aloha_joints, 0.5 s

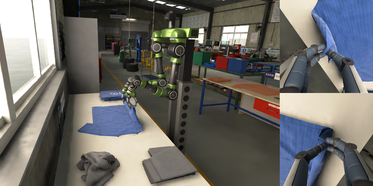R joints 20 -19 115 27 -66 136, 393 -287 70, 0 0 -100, -94 -34 0, 0, tips 0 -5 140, 12 7 144, -12 7 144. L joints 0 -3 121 19 -94 158, 435 183 181, -21 0 -98, 84 -50 -18, 0, tips 0 4 146, 12 -11 145, -12 -8 148. Torso joints 718. Base. Camera 842 1643 746, -29 -91 -28, -96 29 3
[-0.007, -0.047, 2.114, 0.327, -1.641, 2.750, 0.00, 0.000, 0.004, 0.146, 0.012, -0.011, 0.145, -0.012, -0.008, 0.148, 0.355, -0.324, 2.008, 0.473, -1.155, 2.366, 0.00, 0.000, -0.005, 0.140, 0.012, 0.007, 0.144, -0.012, 0.007, 0.144, 0.718, 0.000, 0.000, 0.000]

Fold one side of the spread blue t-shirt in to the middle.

[-0.001, -0.070, 2.139, 0.328, -1.646, 2.746, 0.00, 0.000, -0.012, 0.137, 0.012, -0.004, 0.142, -0.012, 0.009, 0.140, 0.358, -0.348, 2.026, 0.476, -1.152, 2.360, 0.00, 0.000, 0.014, 0.129, 0.012, -0.011, 0.135, -0.012, -0.011, 0.135, 0.718, 0.006, -0.001, 0.000]
